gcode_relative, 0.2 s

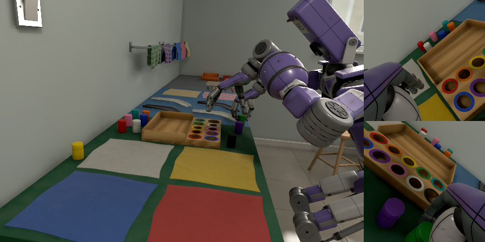R 462 -55 56, 0 0 -100, 98 19 0, 27, tips 15 25 124, 21 68 125, 4 68 125, -12 62 122. L 503 247 160, 0 0 -100, -100 0 0, 96, tips 15 12 123, 21 -106 124, 4 -106 125, -12 -107 122. Base. Camera 420 1154 385, 25 -92 -29, -96 -27 6

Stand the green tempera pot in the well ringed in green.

T1 G91 G1 X5.2 Y3.1 Z25.7 A0.0 B0.0 C0.0 S12.4
